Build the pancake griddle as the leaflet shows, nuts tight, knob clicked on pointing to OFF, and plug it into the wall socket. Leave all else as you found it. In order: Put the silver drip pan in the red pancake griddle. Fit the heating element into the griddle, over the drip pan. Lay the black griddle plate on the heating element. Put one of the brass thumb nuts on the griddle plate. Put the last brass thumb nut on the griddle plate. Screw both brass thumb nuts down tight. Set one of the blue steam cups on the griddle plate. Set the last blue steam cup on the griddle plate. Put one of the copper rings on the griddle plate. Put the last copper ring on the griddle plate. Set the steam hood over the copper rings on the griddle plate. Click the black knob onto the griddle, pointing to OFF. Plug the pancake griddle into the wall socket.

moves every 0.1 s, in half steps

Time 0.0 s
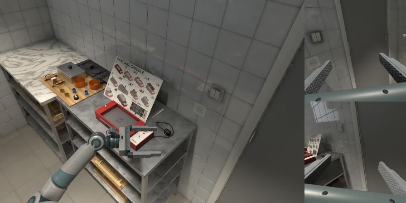C541 R633700308498507600596529500128e609748180 L517689399599507511510501401128e399727340

R500498496 L500498496500500500460
L506494508504498500460
L514492524510492498460
L533482553522484496468
L550474581534476491500
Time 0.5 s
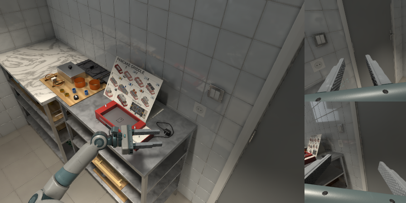C541 R633699308498507600596529500128e609748180 L520688405599505516516508402056e400727342

L564460599548470489500
L570446605560466489500
R498498498 L572426597576464488500
L572408581590462488500
L567394557602464488500
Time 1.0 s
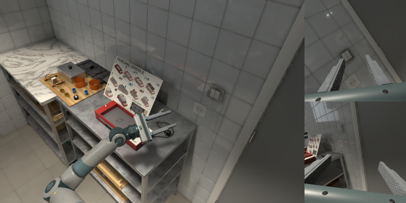C541 R633700308498507600596529500128e609748180 L534677424593486535537545419056e412727356

L563386529610466490500
L554388503612468494500
L546394479612470496500e499398574
L539402457614470496500e497394568
L537408435618472498500
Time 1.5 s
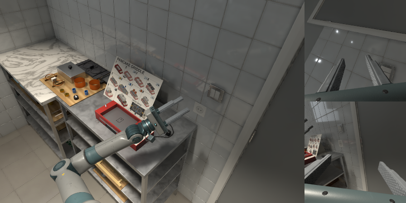C541 R633699308498507600596529500128e609748180 L546653425583451528553585493056e417714370

L534418417622470496500
L532428405624470496500
L528442397624468494500
L524456392624468492500
L520472388624470488500
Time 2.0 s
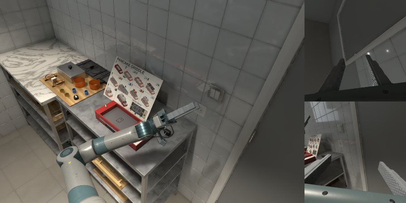C541 R633700308498507600596529500128e609748180 L553640405577437495547552571056e422704379

L518488388624470484500
L516504390624472480500
L514518394622472478500
L510532400621474474500
L508544404621476470500
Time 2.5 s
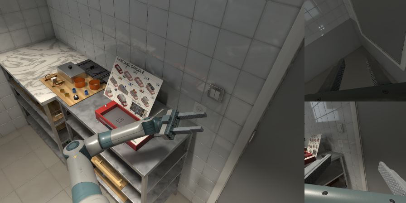C541 R633700308498507600596529500128e609748180 L556643384573447457530468590056e428699385

L508556412621480466500
L508568422621484462500
L509578434621488460500
L509588446621492458500
L513594458621496456500
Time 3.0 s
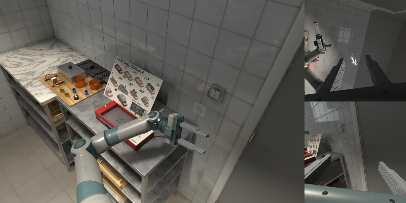C541 R633700308498507600596529500128e609748180 L558658369568478430502405532056e436699388

L517600472619500456500
L526604483619506456500
L534604499619512458500
L546600513619518460500
L561592527619520462500
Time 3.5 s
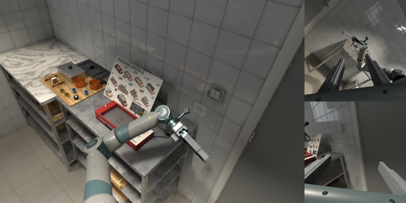C541 R633700308498507600596529500128e609748180 L565680368562522425470418451056e449702391

L577576536615522468500e611482528
L593556542609522474500
L603530544604520480500
L611504544596518484500
L603484540582514488500
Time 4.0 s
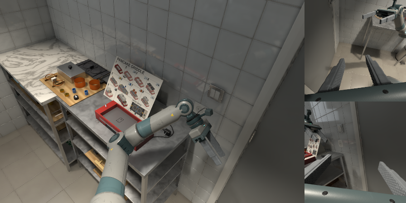C541 R633700309498507600596529500128e609748180 L585689377559561447449478417056e474697396

L583474530564508493500
L554476519542504495500
L528484507522500498500
L510492502
hold
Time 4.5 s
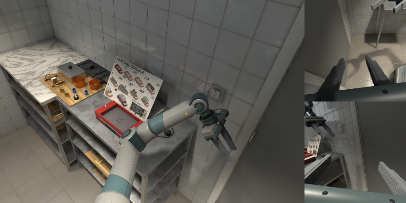C541 R633699308498507600596529500128e609748180 L595686381559571462446500416056e488690397

hold
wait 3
L498498494
hold
hold
hold
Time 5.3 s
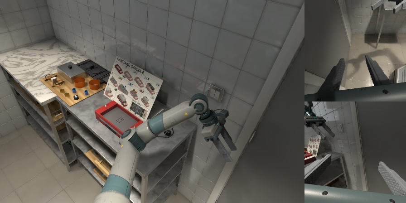C541 R633700308498507600596529500128e609748180 L595686381560571462446500416056e487690397

hold
B500502500
B499505500
B498508500
B497512500
B496516500
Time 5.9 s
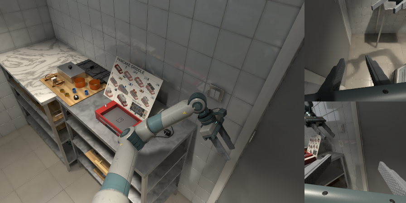C541 R631700310498507600596529500128e607748182 L593686382559571462446500416056e485690400

B495519500
B494522500
B494526500
B493529500
B493532500
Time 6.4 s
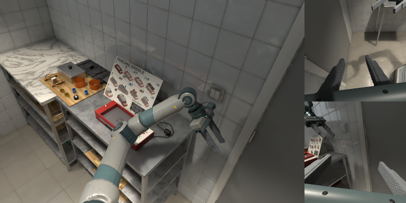C541 R621700319498507600596529500128e597748191 L583686392560571462446500416056e476690409

B492535501
B491538501
B490541500
B489545500
B488548500
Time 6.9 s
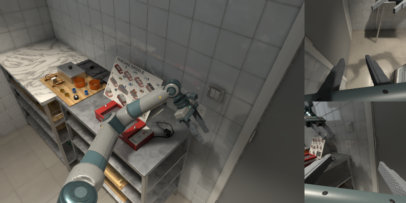C541 R606700334498507600596529500128e582748206 L568686407560571462446500416056e460690424

L496498500 B488550500
B488552500
B487555501
B486557500
B486559500
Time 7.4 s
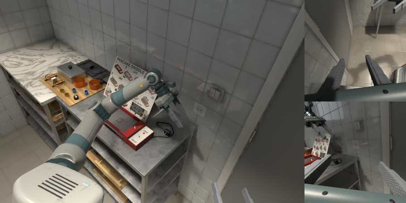C541 R585700355498507600596529500128e561748227 L546686427560571462446500416056e439690444

B485562500
B485564501
B484566500
B484567501
B483569500
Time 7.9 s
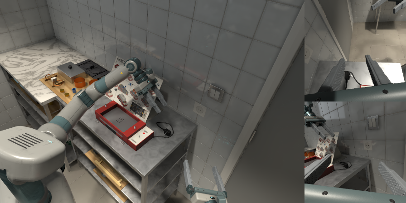C541 R559700380498507600596529500128e536748251 L521686452560571462447500415056e413690468

B483570500
B483572500
B483573501
B482573501
B482574500
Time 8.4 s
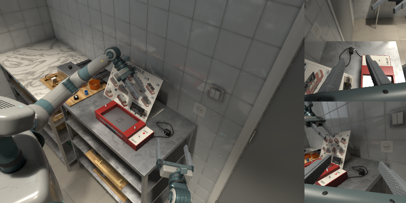C541 R534700405497507600596529500128e507748279 L495686477560571462447500415056e384690496

B482575500
B482576500
B482576501
B482576501
B482576500
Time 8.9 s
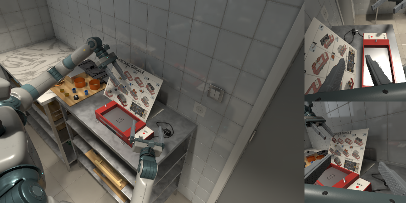C541 R500700436497507600596529501128e477748308 L461686508560571462447500415056e354690524

B482576500
B482575500
B482574501
B482574501
B482574500
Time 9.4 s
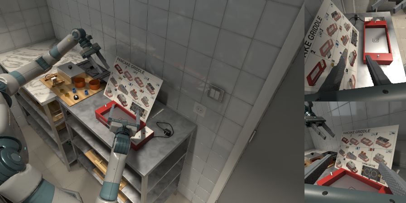C541 R471700465497507600596529501128e448748336 L432686537560571462447500415056e324690553

B483573500
B483571500
B483570501
B483568500
B484567500
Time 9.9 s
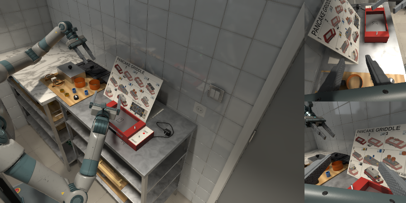C541 R442700492497507600596529501128e419748363 L403686564560571462447500415056e296690580

B485565500
B485563501
B485561501
B486559500
B487557500
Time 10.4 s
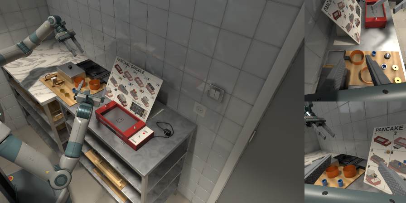C541 R417700516497507600596529501128e394748387 L378686588560571462447500415056e271690603

B487554500
B487552500
R500498496 B488549500
B489547501
B490544501
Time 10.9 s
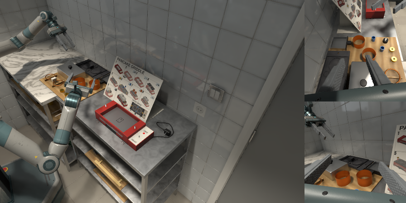C541 R397699535497507600596529501128e374748407 L357686607560571462447500415056e250690623

B490541500
B491537500
B492534500
B493531500
B493528500
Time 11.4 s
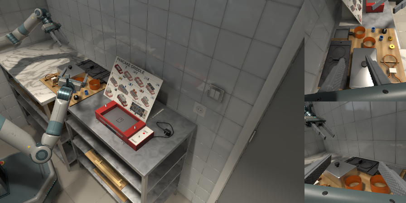C541 R382699549497507600596529501128e360748421 L343686621560571462447500415056e236690637

B494525500
B495521500
B496518500
B496515500
B497511500
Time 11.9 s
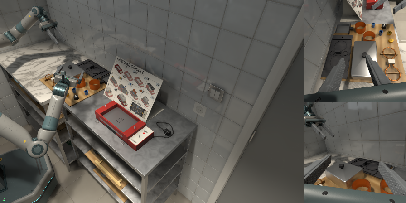C541 R374700557497507600596529501128e351748428 L335686629560571462447500415056e227690644

B498507500
B499504500
hold
hold
hold
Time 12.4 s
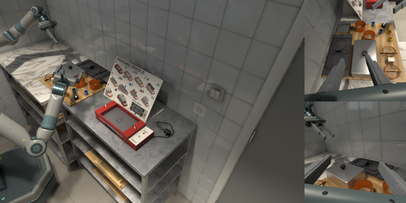C541 R373700558497507600596529501128e350748430 L333686630560571462447500415056e226690646

hold
hold
R506504504494502500460
R516512510488506498460
R532524519476512498460
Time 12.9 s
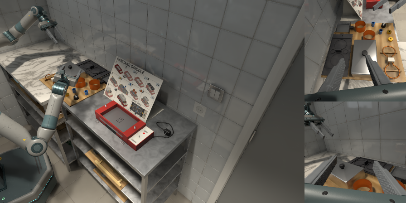C541 R373700559497509600596529500098e351747431 L333686630560571462447500415056e226690646

R543532525466516497460
R553536531460520497472
R557540531456522499500
R559542531456524501500
R559540531456524501500
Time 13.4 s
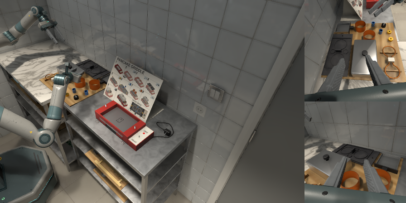C541 R384708566511536593595525479045e360739441 L333686630560571463447500415056e226690646

R557540529456522501500
R557540529454522503500
R555540527454522505500
R555540527454522507500
R555540525456522507500
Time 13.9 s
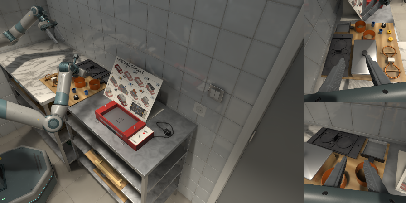C541 R395717572522562576590518460045e368726457 L333686630560571463447500415056e226690646

R555538525456522507500
R553538525456522509500
R553536525456522511500
R551534525458522511500
R546532523460522511500
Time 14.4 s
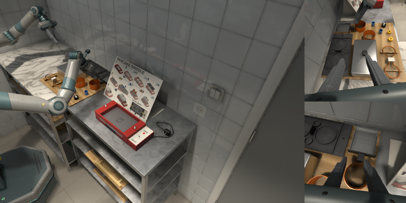C541 R408726579526585545580507441045e372711476 L333686630560571463447500415056e226690646

R538526517466518509500e498422580
R528518511476514508500e499432560
R516508504486508504500
R508502498
hold
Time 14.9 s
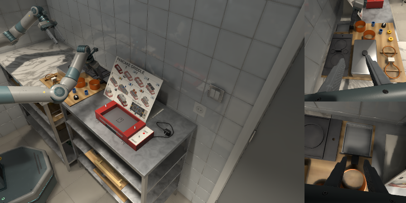C541 R413730582525593527574500433045e371699488 L333686630560571462447500415056e226690646

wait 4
R498496496
hold
hold
hold
R500508496
R502522498
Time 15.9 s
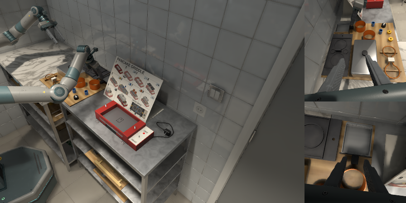C541 R413730582525593528574500433045e371699488 L333686630560571462447500415056e226690646

R504542500
R504556502
R504560502
R504552504
R504536502
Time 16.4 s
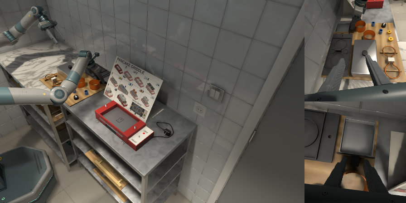C541 R414740582525593527574500433045e370704487 L333686630560571462447500415056e226690646

R502524500
hold
hold
hold
R498498498500500500460
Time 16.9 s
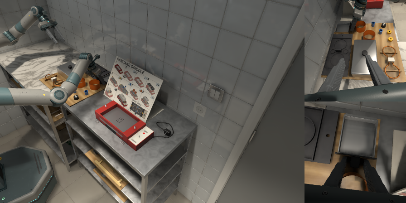C541 R415744583525593528574500433045e369705487 L333686630560571462447500415056e226690646

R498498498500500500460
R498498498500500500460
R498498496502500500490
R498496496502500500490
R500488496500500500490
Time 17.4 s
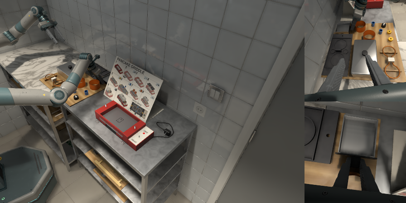C541 R415744583525593528574500433023e369705487 L333686630560571462447500415056e226690646

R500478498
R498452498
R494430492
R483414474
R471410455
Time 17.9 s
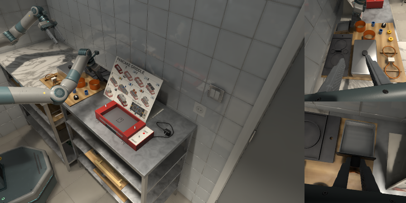C541 R414735582525593528574500433025e371701487 L333686631560571462447500415056e226690646

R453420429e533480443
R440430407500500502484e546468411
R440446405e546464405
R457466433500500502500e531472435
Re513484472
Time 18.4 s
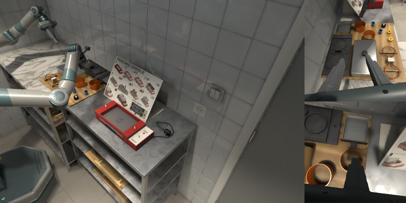C541 R404721566526592528574500433000e379695471 L333686630560571462447500415056e226690646

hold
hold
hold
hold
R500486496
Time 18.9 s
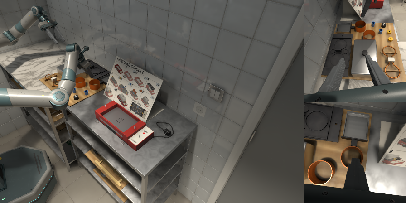C541 R403721566525593528574500433000e380695470 L333686631560571462447500415056e226690646

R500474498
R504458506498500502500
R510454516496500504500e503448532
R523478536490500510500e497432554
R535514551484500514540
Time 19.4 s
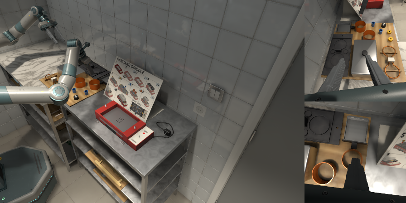C541 R404715567524593527574500433000e380687474 L333686630560571462447500415056e226690646

R541554557480500518540
R539578555478500518539
R531578543482500514500
R523566532486500510500
R514542516492500506500
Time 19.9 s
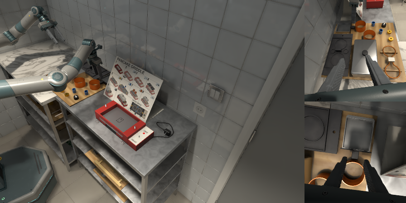C541 R412728580510599512574500433046e373680494 L333686631560571462447500415056e226690646

R506520506
hold
hold
hold
R500512498
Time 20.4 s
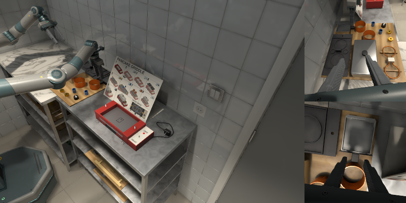C541 R413730581509599510574500433046e371679497 L333686630560571462447500415056e226690646

R500524498
R502544498
R502556500500498498500
R502560500
R500554500
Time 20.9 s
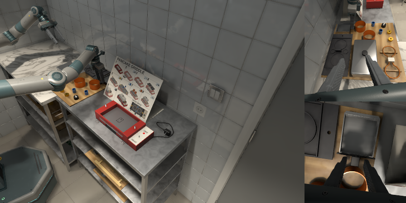C541 R414739581510599510574500433046e370683498 L333686630560571462447500415056e226690646

R500540498
R500524498
R500512496
R498504496
hold
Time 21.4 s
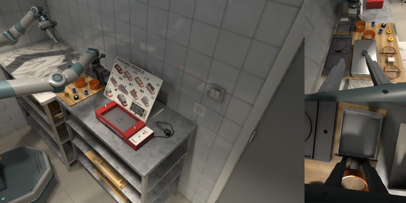C541 R414745582510599510575499433046e369686498 L333686630560571462447500415056e226690646

R498498496500500500460
R498498496500500500460
R498498496500500500463
hold
R498496496
R498488496
R498476496
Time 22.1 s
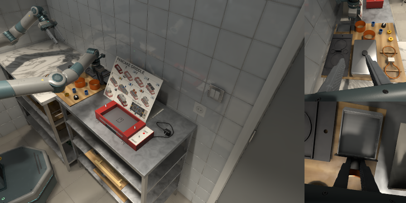C541 R414745581510599510574499433023e369686498 L333686630560571462447500415056e226690646

R498452496
R496426496
R494398490
R486382482
R473376467e519458474
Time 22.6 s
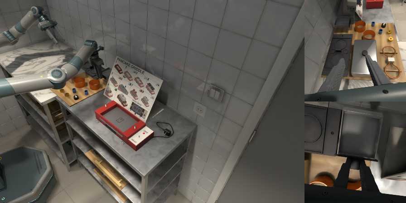C541 R413728580510599510574499433023e371679497 L333686630560571462447500415056e226690646

R459380451
R449392429e539466433
R440406411e546456409
R436426395e552442385
R432442383e547434373 Le508504498
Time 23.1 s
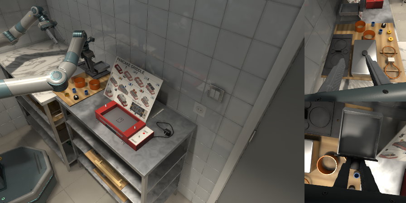C541 R402707565511599511575499433023e380671481 L333686630560571462447500415056e226690646

R431460375e539428365
R433472369e531430361 Le504496500
R439486363500502504500e523454362
R443492361
R451504359
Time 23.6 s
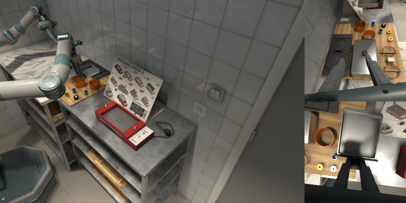C541 R389703538511599511574499433023e387659451 L333686630560571462447500415056e225690646

R459510359
R467518357
R475522356498500502500
R481528356
R489532356
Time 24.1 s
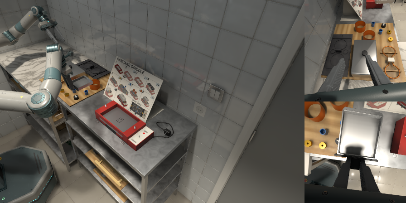C541 R384707509510599511574500433023e386662423 L333686630560571462447500415056e225690646

R499536358
R509540360
R519544364e447518361
R527546365
R535548369
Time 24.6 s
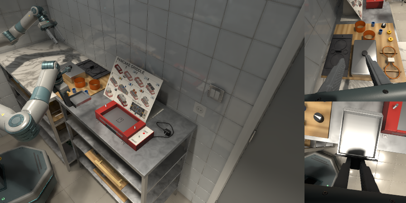C541 R387716480509599510574500433023e376667393 L333686630560571462447500415056e225690646

R543550373
R552552377
R558552381
R566552385500502498500
R572552391
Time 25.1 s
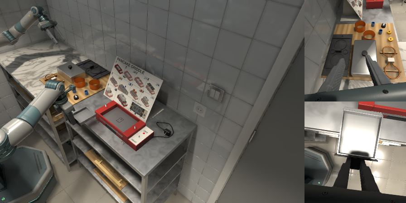C541 R399727455509599511574500433023e362670371 L333686630560571462447500415056e226690646

R580552394
R584552400
R586552410
R585552424
R573550455
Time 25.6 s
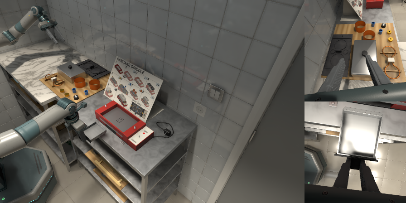C541 R415738438509599511574501432023e355670364 L333686630560571463447500415056e226690646

R560544485
R542534509
R526524517
R512512514
R504504506
